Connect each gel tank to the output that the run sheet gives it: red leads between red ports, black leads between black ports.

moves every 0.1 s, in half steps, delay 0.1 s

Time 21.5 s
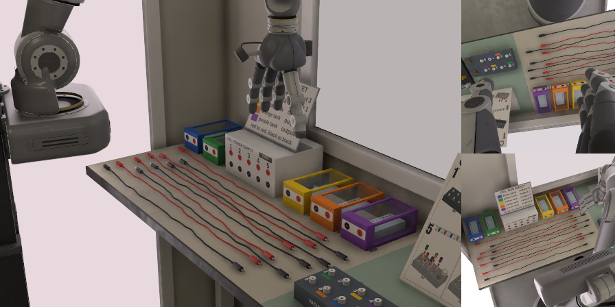C522 R523616594500600500466500594152t500408676i530590678m500590678r470590678e441492597

hold
Ri500503499r500503499
Ri500513494r500513494
Ri500520490r500520490
Ri500528482r500528482
Ri500522485r500522485
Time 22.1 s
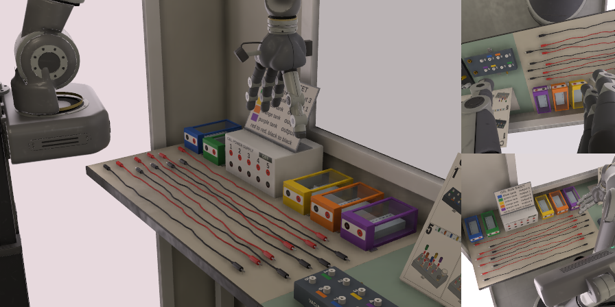C522 R523616594500600500466500594152t500408676i530605672m500590678r470605672e441492597

Ri500515489r500515489
Ri500508494r500508494
hold
Rt500501500m500499500
R500498500t500509500m500491500
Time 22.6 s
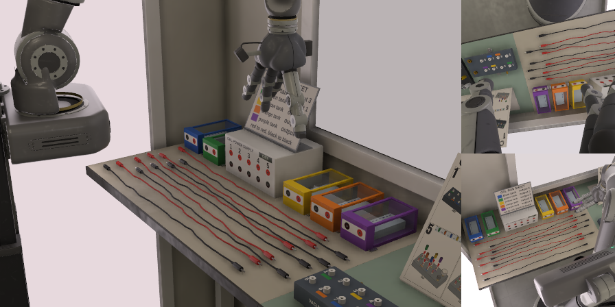C522 R523616594500600500466500594152t500407676i530624658m500590678r470624658e441492597

R500496500t500512500m500488500
Rt500511500m500489500
Rt500509499m500490499
Rt500508499m500489499
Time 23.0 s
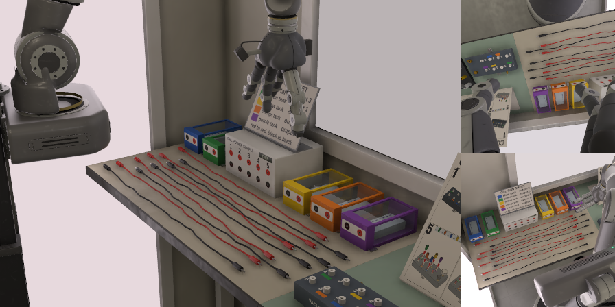C522 R523616594500600500466500594137t500418676i530623658m500578679r470623658e441492597

Rt500507500m500489500
Rt500507500m500488500
Rt500507500m500488500
Rt500507500m500488500 B500500497
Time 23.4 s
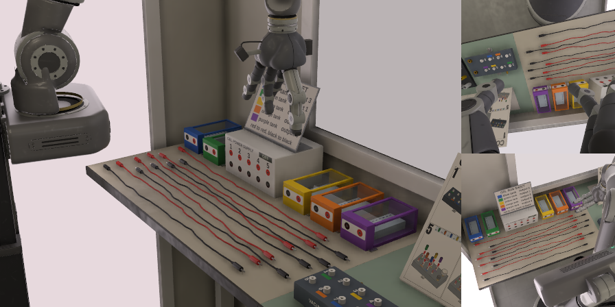C522 R523616594500600500466500594113t500427676i530623658m500564678r470623658e441492597

Rt500508500m500488500 B500500491
Rt500508499m500488499 B500500483
Rt500509500m500488495 B500500475
R500500498t500510500m500488489 B500500467
